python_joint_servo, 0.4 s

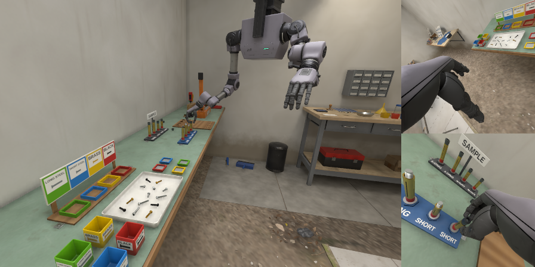R joints -17 4 88 -33 -57 76, 331 -382 85, 0 0 -100, 51 -86 0, 23, tips 15 28 125, 22 66 126, 5 66 125, -11 40 66, -27 38 59. L joints 25 25 91 25 -79 1, 592 425 353, 0 0 -100, -100 0 0, 96, tips 15 12 123, 26 -105 124, 5 -106 125, -16 -106 122, -40 -102 103. Torso joints 717. Base. Camera 1387 642 464, -72 -63 -31, -66 75 2
right.servo_j([-0.294, 0.075, 1.537, -0.584, -0.989, 1.330])
right.gripper.move(0.023)
right.move_thumb(0.015, 0.028, 0.125)
right.move_index(0.022, 0.066, 0.126)
right.move_middle(0.005, 0.066, 0.125)
right.move_ring(-0.011, 0.040, 0.066)
right.move_little(-0.027, 0.038, 0.059)
left.servo_j([0.428, 0.434, 1.595, 0.432, -1.375, 0.010])
left.gripper.move(0.096)
left.move_thumb(0.015, 0.012, 0.123)
left.move_index(0.026, -0.105, 0.124)
left.move_middle(0.005, -0.106, 0.125)
left.move_ring(-0.016, -0.106, 0.122)
left.move_little(-0.040, -0.102, 0.103)
torso.move(0.717)
base.move(0.000, 0.000, 0.000)

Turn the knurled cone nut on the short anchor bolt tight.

right.servo_j([-0.293, 0.079, 1.536, -0.582, -0.989, 1.330])
right.gripper.move(0.000)
right.move_thumb(0.015, 0.032, 0.125)
right.move_index(0.022, 0.059, 0.125)
right.move_middle(0.005, 0.059, 0.125)
